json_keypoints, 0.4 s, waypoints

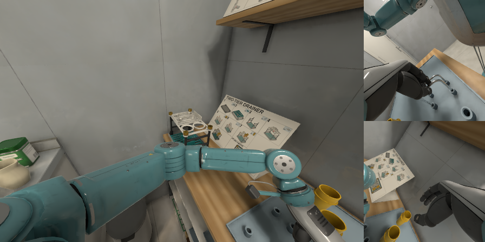R 518 -198 303, 34 4 -94, 94 0 34, 36, tips 15 21 124, 24 72 125, 6 72 126. L 408 -144 102, -11 -18 -98, 51 83 -21, 1, tips 15 -37 124, 24 -53 126, 6 -54 125. Base. Head 34 29. Camera 187 50 507, 73 48 -49, 55 -83 0
{"right": {"points": [477.7, -202.5, 415.8, 492.0, -198.1, 293.5, 544.7, -198.0, 312.5], "thumb": [14.7, 21.1, 124.2], "index": [23.8, 72.2, 125.1], "middle": [6.4, 72.1, 125.6]}, "left": {"points": [420.9, -122.6, 219.4, 413.0, -135.5, 99.8, 402.0, -153.2, 104.4], "thumb": [15.1, -37.4, 124.4], "index": [24.4, -53.1, 125.6], "middle": [5.9, -54.3, 125.2]}, "base": [0.0, 0.0, 0.000], "head": [0.588, 0.511]}

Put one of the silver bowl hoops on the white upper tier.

{"right": {"points": [477.6, -202.3, 415.9, 492.1, -198.0, 293.7, 544.4, -197.9, 312.5], "thumb": [14.7, 21.3, 125.0], "index": [23.7, 72.0, 125.9]}, "left": {"points": [450.0, -55.3, 289.5, 448.5, -70.5, 170.0, 446.2, -90.0, 174.2], "thumb": [15.9, -42.9, 122.1], "index": [23.4, -49.6, 124.4], "middle": [5.7, -52.0, 124.2]}, "base": [0.1, 0.2, 0.000]}
